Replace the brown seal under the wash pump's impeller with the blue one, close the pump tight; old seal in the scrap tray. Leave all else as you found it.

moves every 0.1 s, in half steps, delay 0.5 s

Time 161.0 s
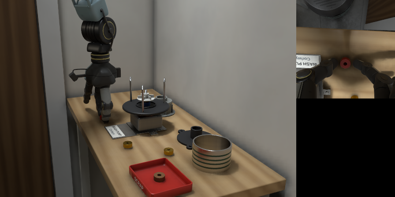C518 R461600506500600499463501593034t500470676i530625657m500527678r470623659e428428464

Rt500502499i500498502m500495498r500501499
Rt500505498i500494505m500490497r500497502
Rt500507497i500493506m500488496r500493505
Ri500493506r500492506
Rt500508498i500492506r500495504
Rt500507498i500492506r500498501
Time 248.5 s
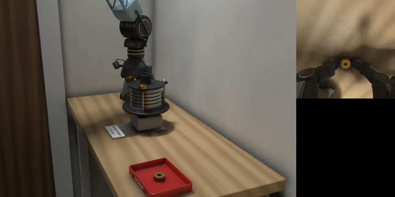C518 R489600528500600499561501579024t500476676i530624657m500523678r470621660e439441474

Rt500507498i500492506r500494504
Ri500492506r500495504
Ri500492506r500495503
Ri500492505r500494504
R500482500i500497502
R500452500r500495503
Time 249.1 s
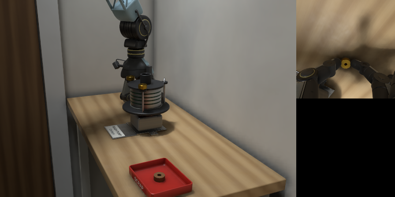C518 R489600528500600499561501579020t500477675i530617663m500521677r470615666e439441474

R503422496502492500500i500498501r500498501
R505404493500474500500
R513400484500460500500i500498501r500498501
R521402473500454502500i500497501
R531408461500450502500
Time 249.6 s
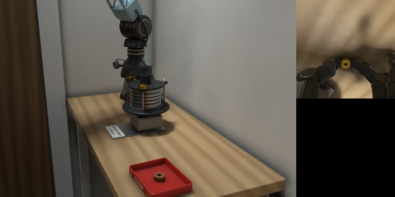C518 R489600528500600499561501579020t500478675i530606671m500521678r470607671e439440474

R538416452500450500500i500496502r500498501
R542424444498450500500i500495502
R545430438498450502500
R552440434500450502500i500496502r500498501
R557452426500450500500i500497501
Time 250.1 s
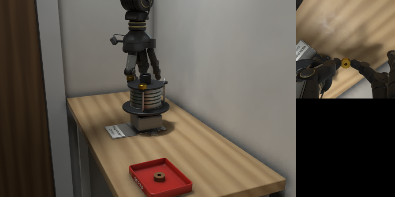C518 R491575524500600500539500592020t500478675i530604672m500521678r470603673e432429460

R552474432498454500500
R542504444498462500500
R528518466500474502500
R513512484
hold
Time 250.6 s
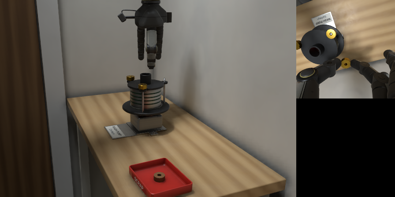C518 R503554509500600500492500600020t500478675i530597675m500521678r470601674e430422444

R498498502498500498500
hold
hold
R496514497
R495528495
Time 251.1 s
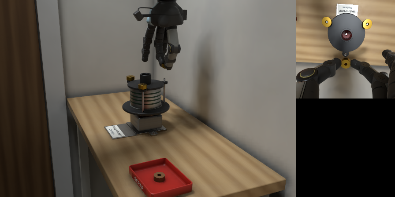C518 R513553496499600500463500593020t500478675i530595676m500521678r470600675e434423437

R496532497
R498528498
R498522500
R500516500
R500514500
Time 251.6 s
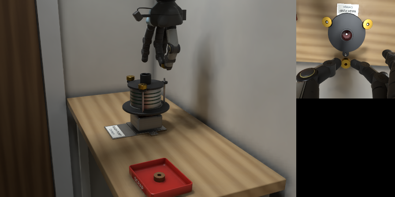C518 R512554496500600499463501593020t500478675i530595676m500521678r470600675e434423437

R500514500
hold
hold
hold
hold
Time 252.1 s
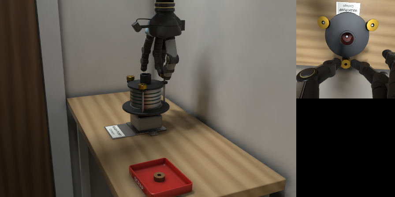C518 R512561496500600499463501593020t500478675i530595676m500521678r470600675e437425438

Rt500504499m500494498
R500498500t500501500m500499500
R500496500t500499500m500501500
R498496498502500500500
R486498489506500503500t500499500m500501500
R473500479508500503500t500499500
R480500474t500497500m500503500
R499500484504500501500t500496500i500514493r500512493
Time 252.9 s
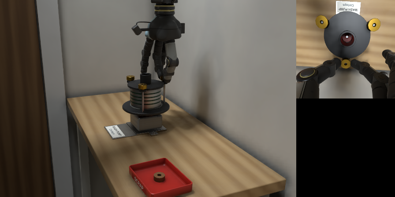C518 R512563496500600499463501593021t500477676i530595676m500522678r470600675e438425439

R525500496i500517491r500518488
R544500503i500517490r500519487
R554500505i500516489
R554502507m500493499r500507494
R521502532m500489498
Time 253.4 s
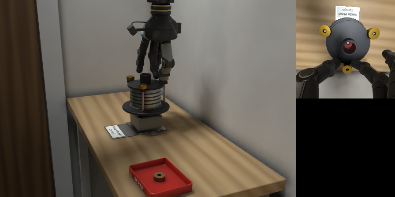C518 R508562492499600503463497593025t500475676i530595676m500524678r470600675e435423435

R480500560m500490498
R456498547i500502498m500498499r500502498
R449500512i500503497m500501500r500502498
R442502492r500502498
R440502494500500502500t500508498
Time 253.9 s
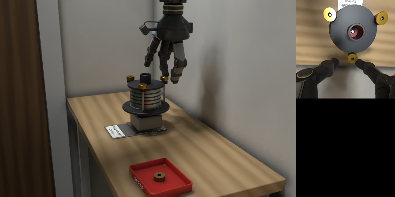C518 R518562493498600504462495593036t500472676i530619662m500532679r470620661e441427435

R474500473t500512498
R519500444t500512497
R547502451t500506499
R551500486t500501500i500501500r500501500
R552500507t500498501
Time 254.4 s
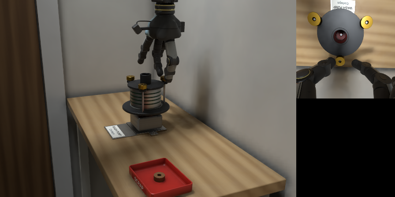C518 R510562499499600504463496593039t500463677i530623658m500525678r470623658e437425438

R553502509m500493499
R521502530m500490498
R480502558m500491498
R453500549m500498500
R449500514m500501501
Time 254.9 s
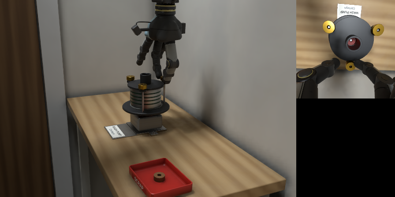C518 R512562492498600504462496592034t500474675i530624657m500532679r470624657e438425434

R442500494
R440502494t500508498m500501500
R474502473t500512498
R519502444t500512497
R547500451t500506499
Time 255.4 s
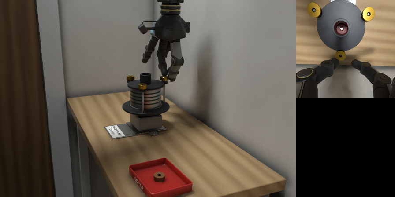C518 R515562501499600503462496593031t500469677i530624657m500524677r470625657e441427439

R551498486t500500499
R552500507t500498501
R553504509m500493499
R521504530m500490498
R480502558t500499500m500490498
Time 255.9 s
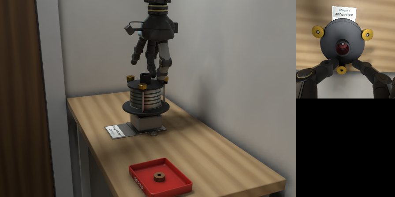C518 R507563494499600503462496593030t500472676i530624657m500526678r470625657e435423435

R453498549m500498500
R449498514
R442500494m500502500
R440502494t500508498
R474502473t500512498m500501500
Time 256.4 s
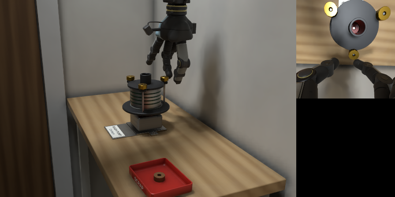C518 R519563495498600504463495593031t500472676i530624657m500527678r470625657e442428436

R519502444t500512497
R547500451t500505499
R551498486t500500501
R552500507t500498501
R556504503
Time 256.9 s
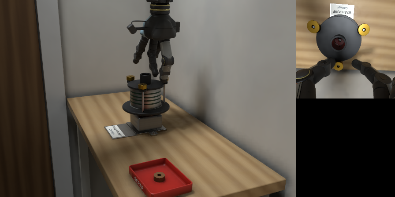C518 R506562499499600503462497593037t500464677i530624657m500525678r470625657e435424438

R537504496m500491498
R513502496t500499500m500490498
R500498502m500497499
R500500502m500501500
hold
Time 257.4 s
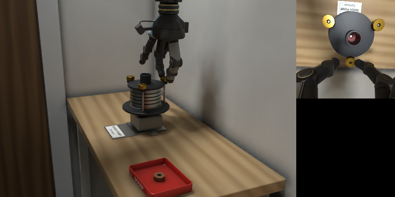C518 R513562493498600504462496592035t500473676i530624657m500532679r470625657e439426435

hold
R482500536
R465500563
R453500549
R450500510
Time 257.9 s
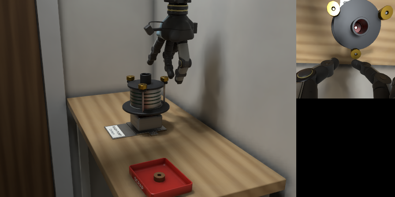C518 R520562492498600504462496593028t500472676i530624657m500524677r470625657e442428435

R442500492
R440502494t500508498
R476502474t500511498
R519502444t500511498
R546500453t500505499
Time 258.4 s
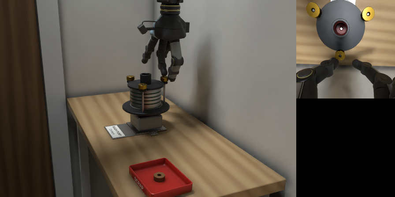C518 R515563501498600503462496593031t500471676i530624657m500526678r470625657e440427439

R551500486t500501500
R552502507t500498500
R551504509m500494500
R521504530m500492499
R482502558m500492499
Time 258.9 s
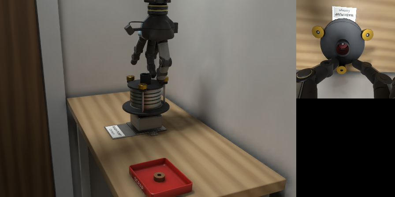C518 R506563496499600503462497592031t500471676i530624657m500526678r470625657e435423435

R453498549m500498499
R447500514
R442502492m500501500
R442504494t500508499
R476504474t500511499
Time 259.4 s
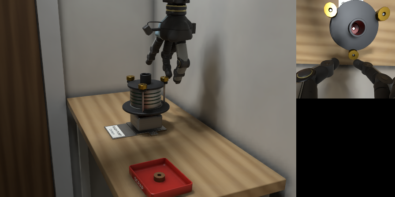C518 R519563495498600504463495593031t500472676i530624657m500527678r470625657e442428436

R519502444t500511499
R545500451t500505499
R551500486t500500499
R552502507t500498500
R553504509
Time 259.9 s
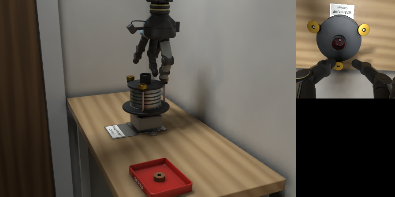C518 R508562499499600503462497593037t500464677i530624657m500525678r470625657e435424438

R521504532m500493499
R480504560m500493499
R454500547t500499500m500498500
R449498512m500501500
R442500494
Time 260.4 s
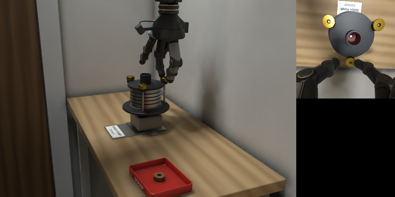C518 R515562493498600504462496592034t500473675i530624657m500531678r470625657e439426435

R440504494t500507499
R474506473t500510498
R519504444t500510498
R547500451t500504499
R551498486t500500501
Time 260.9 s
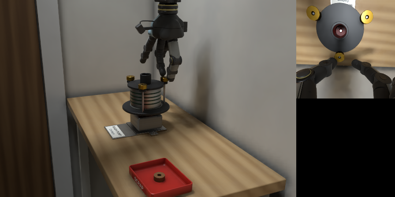C518 R514562501499600503462497593034t500467677i530624657m500525678r470625657e439426439

R552502507m500499500
R552506507t500498501m500495500
R527506521500494500500t500499500m500494500
R494504537500486498500t500498500m500496500
R465500527498484498500m500500499
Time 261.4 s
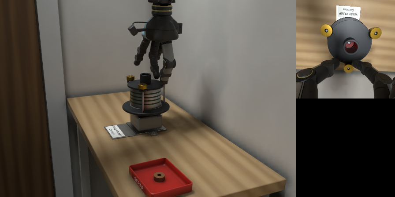C518 R509563492499600504462496593029t500473675i530624657m500526678r470625657e436424435

R460502499498486500500m500502500
R474502488500486500500
R493502493500484500500t500503500m500499501
R500504500500488500500t500506499m500496500
R500504502t500506500m500495500
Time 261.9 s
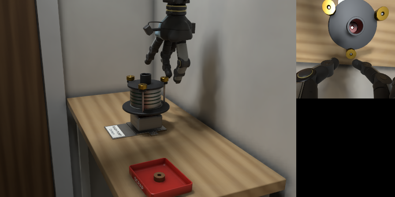C518 R519563495497600504459495591030t500472676i530624657m500526678r470625657e442428436

Rt500506500m500494500
Rt500501500m500495500
Rt500499500m500495500
Rt500506498m500493498
R500500500500502500500t500516494i500496503m500480491r500497503
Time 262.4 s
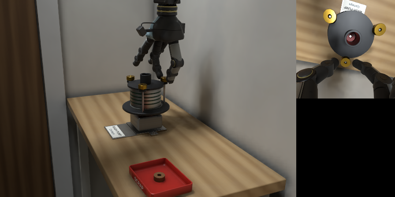C518 R512563496498600503446496584029t500473676i530624657m500526678r470625657e440426435

R500502500500510500500t500525490i500493506m500468484r500493506
R500502500500518500500t500526489i500493506m500465482r500491508
R500500500500524500500i500492506r500492506
R500500500500528500500i500492506r500492506
R500500500500528500500i500492506r500493505
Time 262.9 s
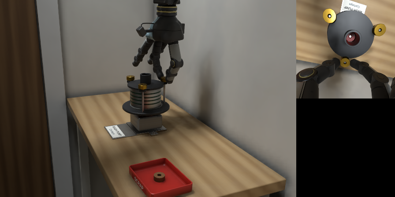C518 R512563496498600503446496584021t500475676i530624657m500520678r470625657e440426435

R500500500500528500500i500492505
R500500500500526500500i500492505
R498500502500522500500
R500500502500514500500i500493504r500502499
hold
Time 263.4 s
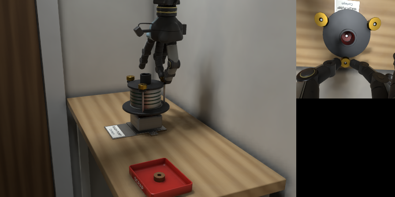C518 R512564496498600503461496592018t500478676i530614666m500519678r470611668e439426437

hold
Rt500519493m500473488
Rt500507498i500501499m500490497r500499500
Rt500499500i500502499m500500501r500499501
Rm500501500
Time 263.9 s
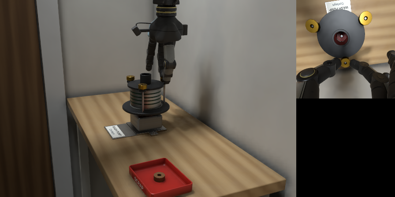C518 R512564496499600504481496598018t500478676i530604672m500519678r470606672e438425439

R498500500
Rt500500499m500501499
R500500500t500498499m500503499
Rt500496499m500504499
Rm500503500
Rt500498500i500502499r500501499
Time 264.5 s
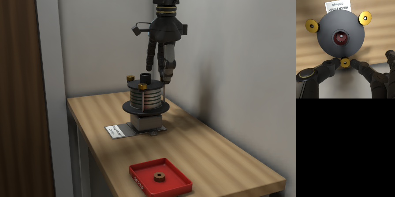C518 R512564496499600504481496598021t500476676i530601674m500520678r470607671e438425439

R500500500500498500500t500500501i500512492m500501501r500509493
R500500500500486500500i500514491r500510493
R500500500500476500500i500514490m500501500r500512491
R500498498500474500500i500512491r500510492
R500496500500474500500t500499500i500509493m500502500
R500496500500474500500t500498500
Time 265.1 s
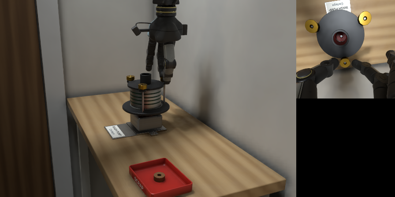C518 R512564496499600504481496598029t500472675i530602673m500525677r470607671e438425439

R500498500500474500500i500502498r500505496
R500500500500476500500i500502498r500505496
R500502498500482500500t500503500m500498500
R500504500500490500500t500506500m500495500
Rr500501499
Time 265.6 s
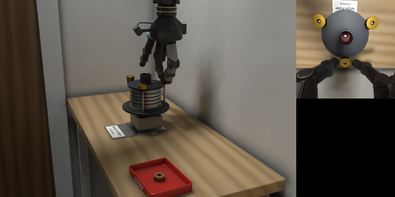C518 R512563496498600503463496593031t500472676i530622659m500526678r470620661e439426437

R500502500t500506500m500495500
Rt500501500m500495500
Rm500495500
Rt500506498i500502498m500493497r500501499
Rt500516494i500499501m500480491r500498502
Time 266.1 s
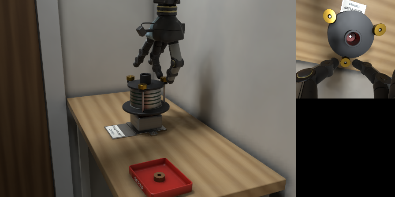C518 R512563496498600503446496584030t500472676i530622660m500525678r470623658e440426436

R500500500500508500500t500525490i500495504m500468484r500494505
R500500500502518500500t500525489i500492506m500465483r500491507
R498500500502526500500t500525489i500491506r500491507
R498500500500528500500i500492506r500494505
R498498502500528500500i500492505r500497502
R498498502500528500500i500492505
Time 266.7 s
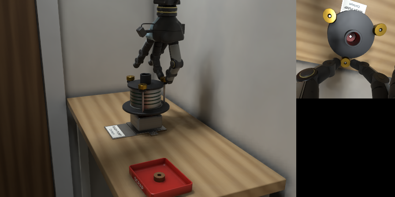C518 R512564496498600503446496584020t500477676i530620661m500520677r470621660e440426436

R498500502500526500500m500466483r500498501
R498500502500522500500i500494503r500497502
R498498502500514500500i500494503r500497502
Ri500494503r500496502
Ri500495502r500499501
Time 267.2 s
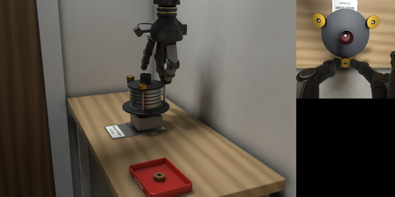C518 R513564496499600504468496595018t500478675i530608670m500519677r470609670e439426437

Ri500496502r500499500
Rt500519492i500498501m500474488r500498501
Rt500506498i500501500m500491497r500497501
R498496502t500499500i500502499m500500501r500501499
Ri500502499m500501500r500501499
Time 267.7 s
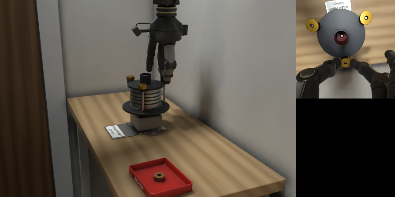C518 R513564496499600504480496598018t500478675i530599675m500519677r470604672e438425438

Rr500501499
Rt500500499m500501499
Rt500498499m500503499r500505497
Rt500495500i500509495m500506500r500515491
Rt500495500i500516490r500524485
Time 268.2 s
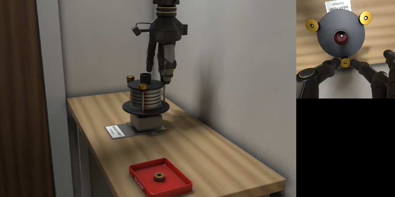C518 R513564496499600504480496598021t500476676i530597675m500520678r470597677e438425438

R498496498500498500500i500516490r500523485
R495476495500478500500t500499500i500516489
R488456490500456500500i500512491r500516487
R477452478500440500500i500508493
R467460468500432502500t500501500i500505496
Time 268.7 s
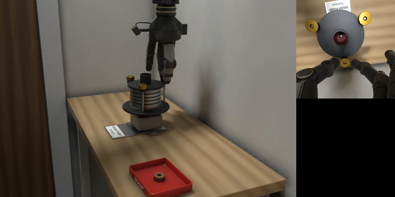C518 R512563496499600504481496598027t500473675i530600674m500524677r470594678e437425438

R460472463500430502500t500503499i500501499m500496499r500506494
R456482460500430500500t500501500i500502499m500500501r500505495
R454494460500428500500t500504499i500499501m500494499r500504497
R456506460498430502500t500500501i500501499m500502501r500505496
R466526470498434502500
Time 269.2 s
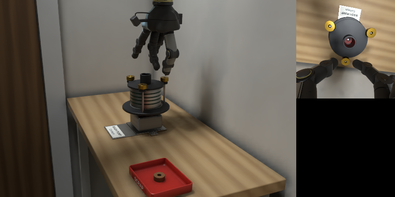C518 R508555493498600504448496585034t500470676i530622659m500527677r470619662e433422434

R477542480500444502500r500502498
R488548490500466502500t500499500
R497544495r500502498
R500526502r500503497
R500508502
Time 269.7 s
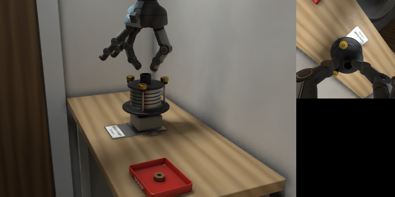C518 R497553482497600501406496534029t500472675i530624658m500525678r470623659e424417424

hold
hold
R494500501t500501500m500499500r500503497
R486500498r500504496
R481500481
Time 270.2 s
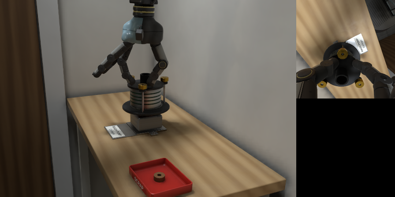C518 R495563481495600500401495514032t500471676i530625657m500527678r470622659e429419423

R482500461
R476502447
R477504445t500507499
R512504465t500512498
R559502489t500513498
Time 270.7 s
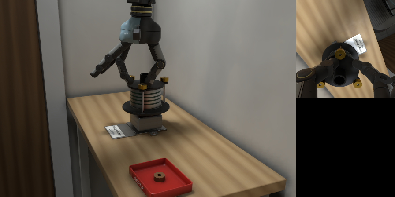C518 R493563480496600500401496514032t500471676i530625657m500526678r470622660e428418423

R561504514t500505499
R535502536t500501500
R520498550500500498500t500498500
R519502554m500492498
R482504534m500489498
